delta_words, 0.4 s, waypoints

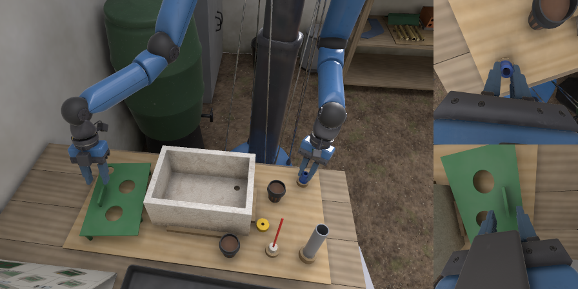R -376 715 486, 0 95 -31, -100 0 0, 40. L 278 793 548, -19 95 -26, -80 1 60, 21. Base. Camera 850, -2 76 65, 100 2 0

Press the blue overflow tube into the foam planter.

R right 0 L up 12 away 1 close 21 B500500500
